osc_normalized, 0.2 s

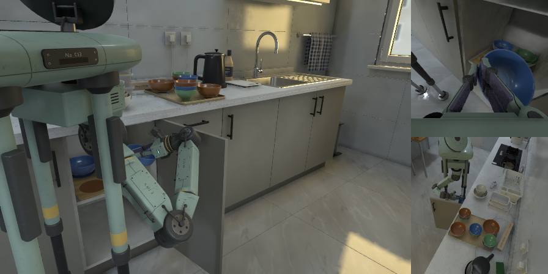R 456 61 686, -19 90 -39, 96 25 10, 6. Base. Camera -393 -631 1150, 86 39 -34, 42 -91 2

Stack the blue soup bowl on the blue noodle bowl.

[0.064, 0.280, -0.096, 0.043, -0.042, 0.043, 1.00, 0.000, 0.000, 0.000]
